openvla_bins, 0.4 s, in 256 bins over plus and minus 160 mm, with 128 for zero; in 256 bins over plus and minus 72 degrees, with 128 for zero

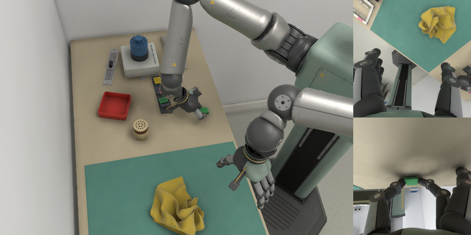R 98 -29 1358, 51 31 80, -34 -78 52, 25, tips 0 -23 145, 23 93 137, 0 19 146, -23 97 134. L 177 170 904, -4 58 81, -74 -56 37, 126, tips 0 76 145, 23 -74 147, 0 -74 147, -23 -74 147. Base. Camera 1101, 4 -58 -81

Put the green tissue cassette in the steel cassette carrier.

126 113 107 127 124 131 20 128 129 128 128 127 129 128 128 128 128 125 130 128 128 128 128 128 128 255 128 128 128 128 128 128 128 128 128 128 128 128 128 128 128
